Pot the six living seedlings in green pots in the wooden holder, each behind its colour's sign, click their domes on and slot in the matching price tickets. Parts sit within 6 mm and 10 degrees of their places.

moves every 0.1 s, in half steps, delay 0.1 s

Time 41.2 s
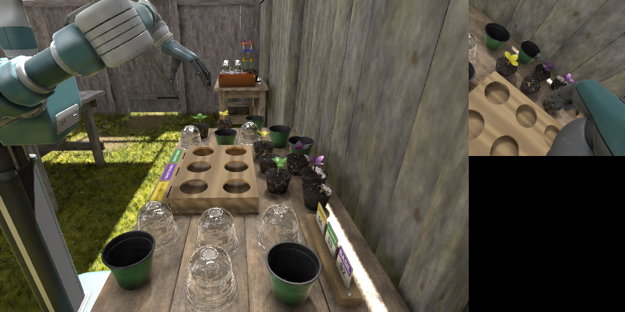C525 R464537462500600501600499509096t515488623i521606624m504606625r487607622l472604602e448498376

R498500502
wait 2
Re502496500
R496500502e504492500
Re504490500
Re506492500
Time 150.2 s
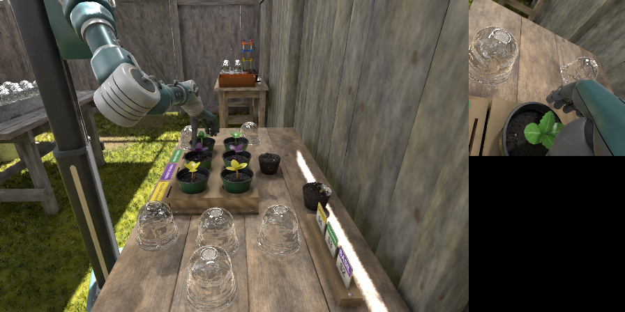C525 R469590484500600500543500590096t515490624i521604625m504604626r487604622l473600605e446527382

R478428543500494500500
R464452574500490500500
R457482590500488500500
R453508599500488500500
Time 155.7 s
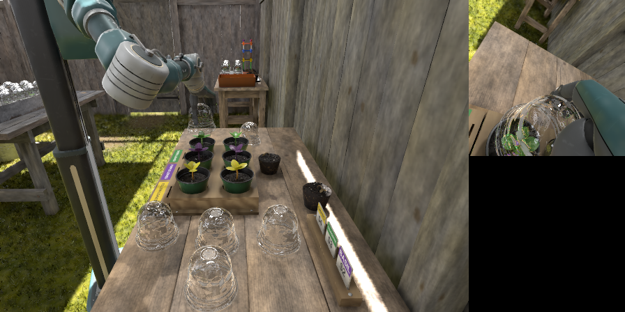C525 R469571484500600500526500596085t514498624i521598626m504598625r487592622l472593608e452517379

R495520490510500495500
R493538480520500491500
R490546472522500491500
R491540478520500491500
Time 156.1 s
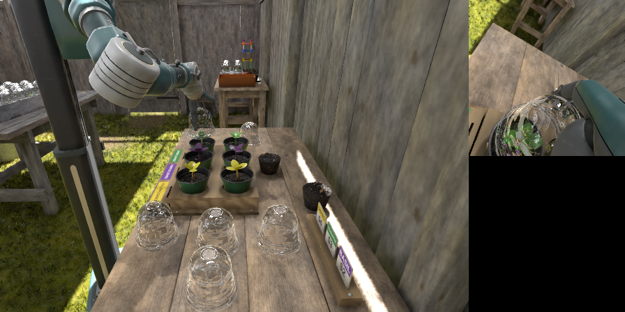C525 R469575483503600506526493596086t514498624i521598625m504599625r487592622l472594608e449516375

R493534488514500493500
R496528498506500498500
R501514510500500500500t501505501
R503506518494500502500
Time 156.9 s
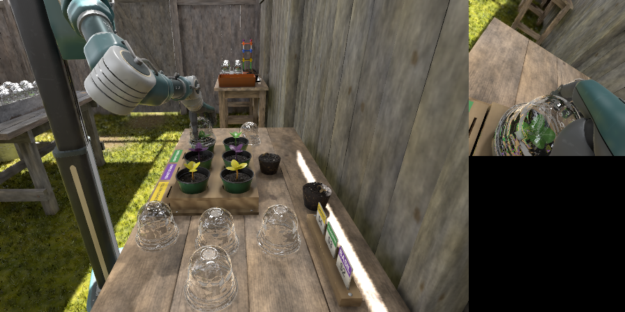C525 R469584483504600507526492596086t515497624i521598625m504599625r487592622l472594608e446519376

R500520506486500503500
R498528500
R494538496
R494550494
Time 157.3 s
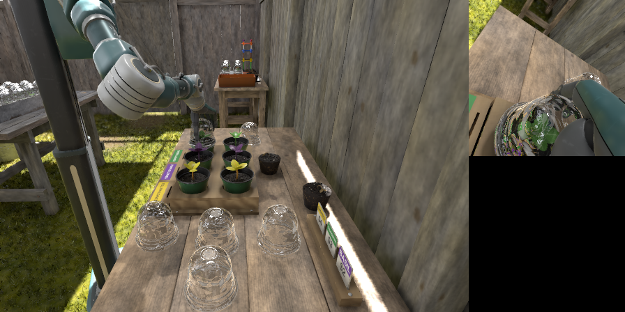C525 R469587484503600500526500597087t514497624i521598625m503599625r487592622l472594608e449523381

R496552494
R496552494
R496550492
R495550490494502502500
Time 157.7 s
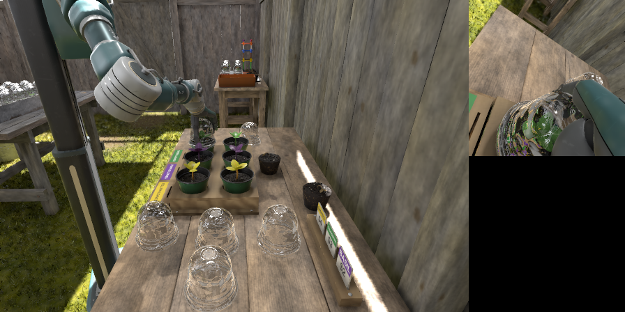C525 R469590484504600502526497597091t513493623i521599625m503599625r487592622l472594608e448524381

hold
R495548490
hold
R495536490t502510502i500496501
R495512490
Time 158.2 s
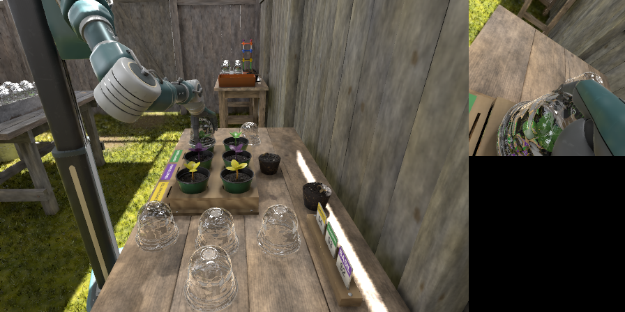C525 R469590484503600502526497596091t513493623i521599625m503599625r487592622l472594608e448525381

R496492492
R496474494
R496468498
R496476500
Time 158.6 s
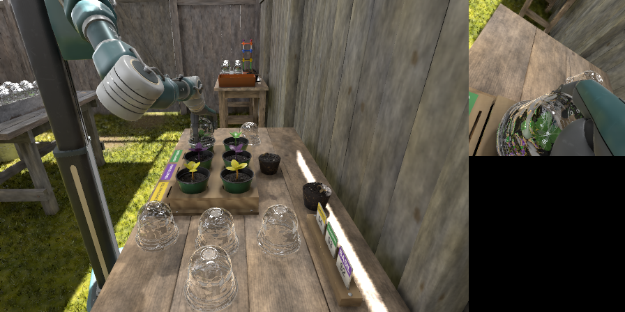C525 R469587483502600499527500596090t514494624i521599625m503599625r487592622l472594608e448524380

hold
hold
Rt499509501m501497500
hold
R498510500
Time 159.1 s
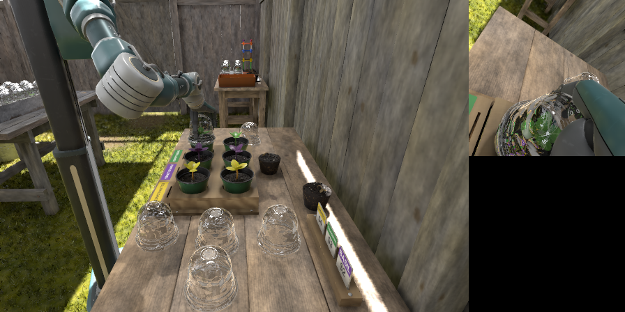C525 R469585483502600499527500596090t514494624i521599625m504599625r487592622l472594608e449522380

R498522500t500507501i500497500m500498500
R496524502t500502500i500499500m500499500
R496516502t500499500i500501500m500501500r500501500
Rt500498500i500501500m500501500r500502500l500502499
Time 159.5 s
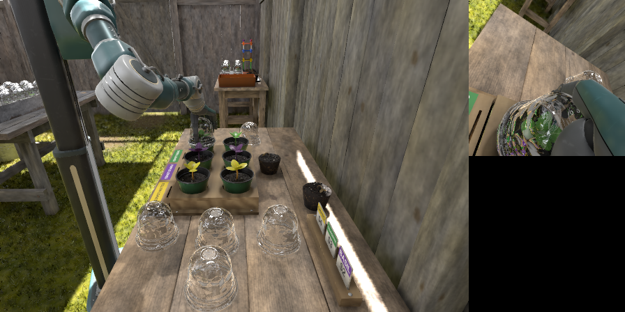C525 R469588483502600499527500596090t513495624i521599625m504600625r487592622l472594608e448524380

R498504500t500498500i500502500m500502500r500503500
Rt501498500i500500501m500503500r500503500l500502499
Rt501495499i500502500m500505500r500507500l500504498
Rt501490496i500510496m500510497r500514498l500510495
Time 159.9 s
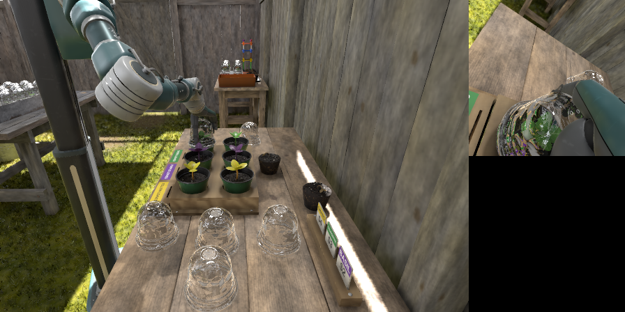C525 R469589483503600499527500596096t513491623i522603625m504603625r487596622l472596606e448524380

Rt502485493i499513493m500513494r500516496l500517489
Rt501483489i499524485m500515491r501515493l499518487
Rt500486491i500518487m500514490r500514492
R496498502t500493495i500507494m500508494r500509494
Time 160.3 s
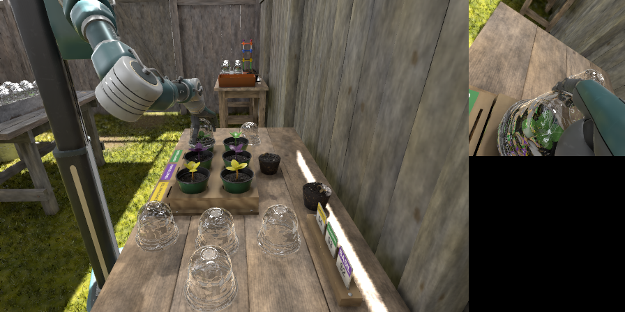C525 R469589483502600499527500596096t515472614i521623614m504619617r488615616l472614595e448524380

Ri500498500r500508494l499505495
Ri500497502
hold
hold
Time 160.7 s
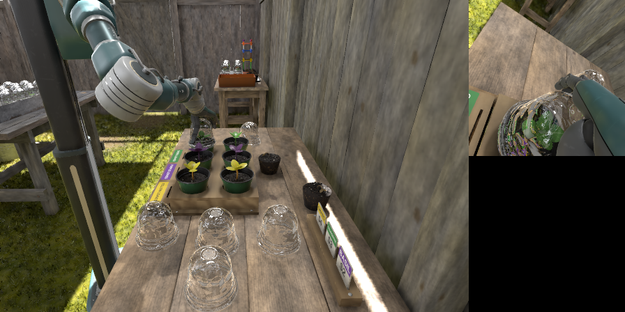C525 R469589483503600499527500596096t515468611i521625611m504625613r488625609l471621589e448524380

R498464500
R498426502
R500396506
R507394516t500503502i500497502m500497502r500497502l501497503e534464500
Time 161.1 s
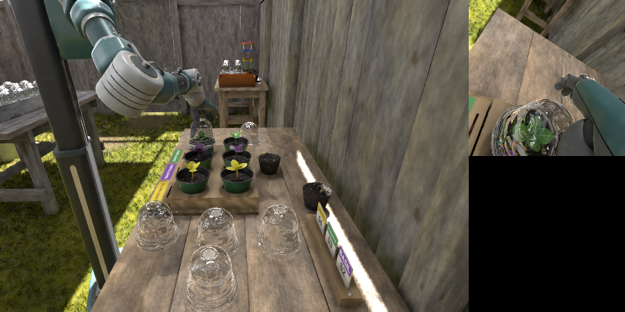C525 R469580483503600499527500596096t515468611i521624612m504625613r488625609l471621588e449521379

R532414538500502500500t500508505i500492506m500492506r500492506l501492507
R558446563500506502500t500512508i500488509m500488509r500488508l501489510
R573482582500508502500t500510506i500488508m500488508r500489508l501490508
R577504586500508502500i500490506m500489506r500489507l500493506
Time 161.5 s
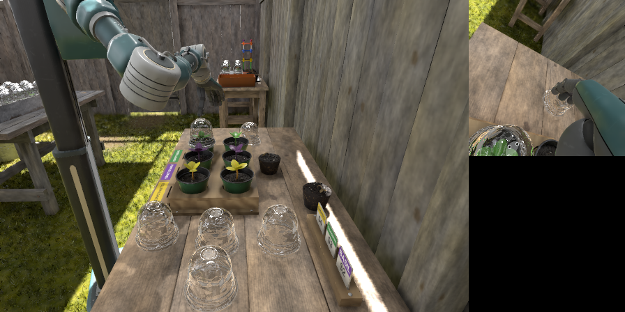C525 R477565492502600499529500596096t515477618i521615619m504615621r488616616l472612597e458520385

R577522586500508500500t500503502i500493504m500494503r500496503l500496503
R577530584500508500500t500505502r500496502l500497502
R575538584502508500500t500503502i500498501
R575540582502508500500t500502500i500497501m500498501
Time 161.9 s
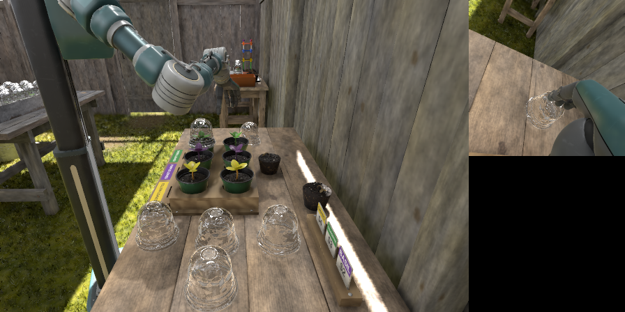C525 R493569509500600499534501594096t515484621i521606624m504607625r488608621l472605602e466528404

R575542582502508498500i500501500m500499500
R575544582502508498500t500504502
R572546578502508498500
R566548573502508500500
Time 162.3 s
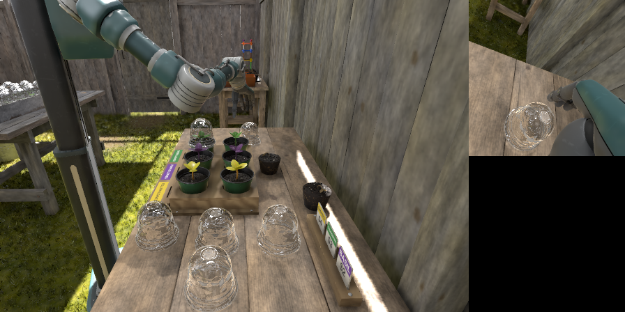C525 R508578525500600499539501592096t515486622i521605624m504606625r488607622l472605602e471532423

R551548555t500501500
R534544538500504498500
R515530517t500499500
hold
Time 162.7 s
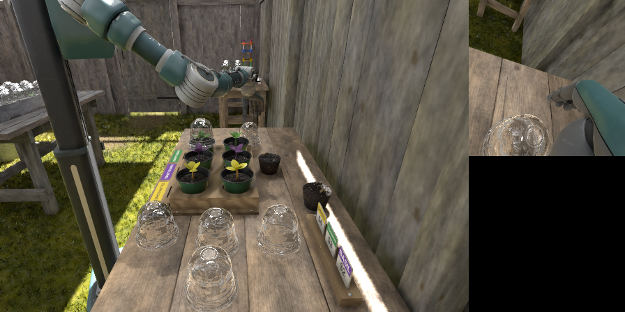C525 R517587536499600499542501591096t515488623i521605625m504606625r488607622l472605602e472533438

hold
hold
hold
R496524500
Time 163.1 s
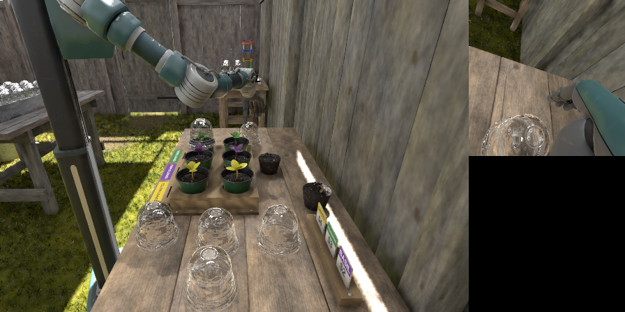C525 R517588536500600500542500591096t515488623i521605625m504606625r488607622l472605602e472533439

R494548498502502500500
R494568498
R498566500t500502501i500497501m500496500r500497500l500498501
R498562500t500508501i500491501m500491500r500491500l500494503
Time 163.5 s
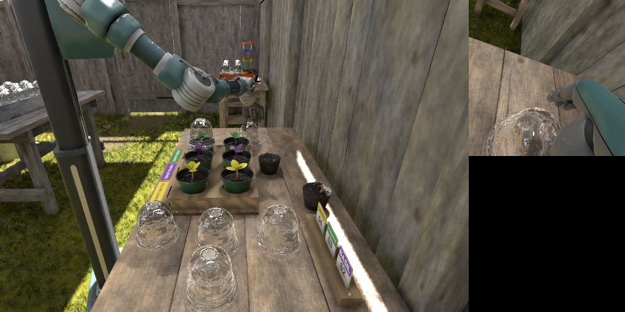C525 R517596535500600500543500590096t515488623i521605625m504606625r488607622l472605602e470536440

R498550502t500511501i500488500m500487500r500488500l500493504
R498528500t500513501i500490500m500488501r500488500
Rt500505503i500504500m500501501r500496500l500496502
R498516500m500504500
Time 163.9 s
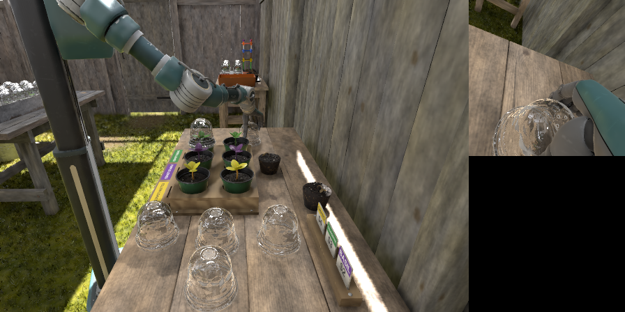C525 R517604535500600501543500590088t515492624i521595625m504595625r488594622l472598606e468538444

Rm500503500
Rm500501500
hold
hold
R496500500
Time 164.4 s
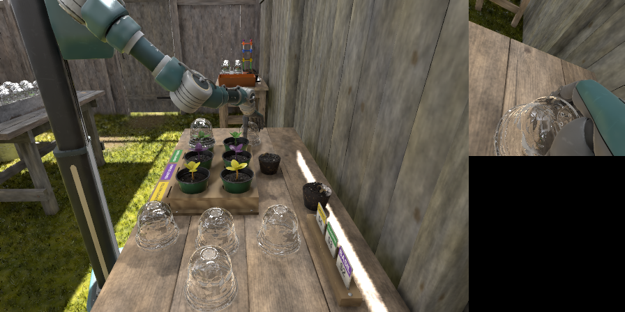C525 R517606535500600500543500590091t515493624i521599626m504598626r488594622l472596607e467538444

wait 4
Rt500502501i500499500
hold
hold
R496468500e513488487
R496436496
R493406484l500499500
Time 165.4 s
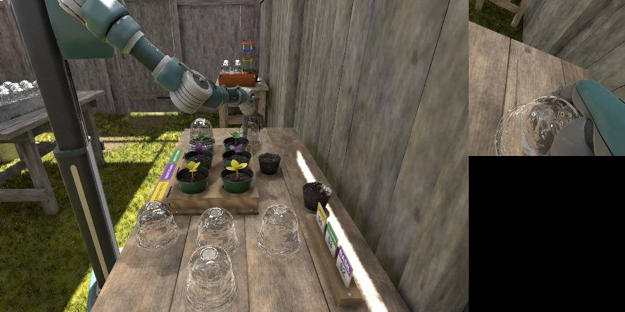C525 R517605535499600500543500590090t515494625i521599626m504598626r488594622l472596607e468538443

R486402471
R481402453
R477414439498498500500
R474428423
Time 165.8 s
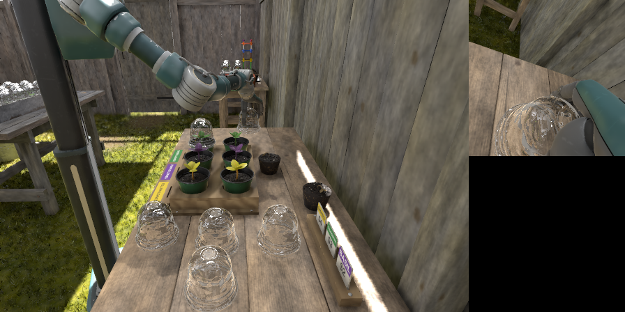C525 R515586530500600501543499590089t515494625i521599626m504598626r488594622l472594607e471533432

R471438415
R467450410
R467458406
R467466404
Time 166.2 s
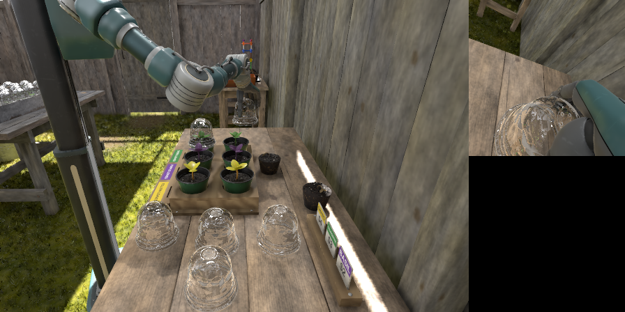C525 R510573513501600500543500590089t515494625i521599626m504598626r488594622l472595607e470529414

R467472402
R467482406
R469494412e463456414
R476514435
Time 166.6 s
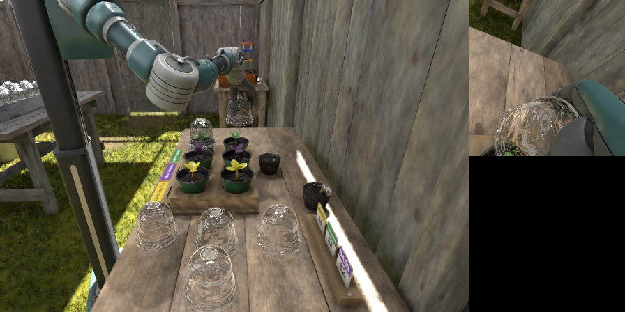C525 R504567493500600500543500590089t515494625i521599626m504598626r488594622l472595607e464523394

R486530461
R493526484
R498512496
hold
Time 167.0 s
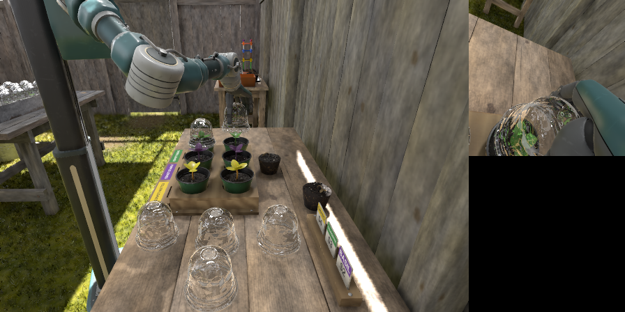C525 R501571483500600500543500590089t515494625i521599626m504598626r488594622l472595607e459519386

hold
hold
R494518492510500495500
R491538484518500493500
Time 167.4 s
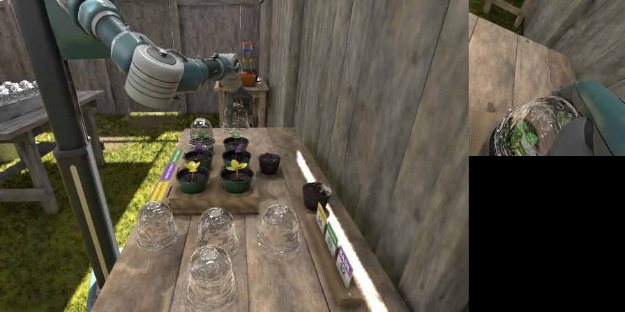C525 R501571483500600501543499591089t515494625i521599626m504598626r488594622l472595607e459519386

R489548477522500491500
R491540480520502491500
R493532490514502495500
R496526500
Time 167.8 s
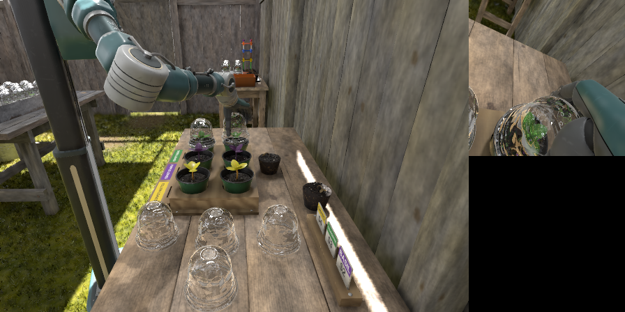C525 R500580480506599514543485589089t515494625i521599626m504598626r488594622l472595607e452519380

R501516512500500500500
R505508518496500500500
R507504518488500505500
R503506514482498507500
